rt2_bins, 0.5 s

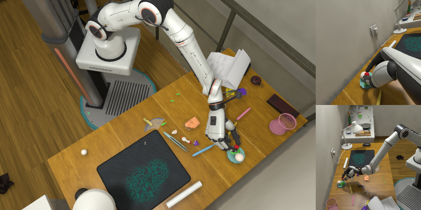R 751 -412 825, 74 -31 -60, -39 -92 0, 4, tips 22 48 176, 22 84 178, 9 62 104, -14 57 92, -30 56 84. Camera 437 -703 1759, -7 42 -91, 99 17 0

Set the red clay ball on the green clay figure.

0 136 129 124 128 128 132 249 128 128 128 128 128 128 128 128 128 128 128 128 128 128 128
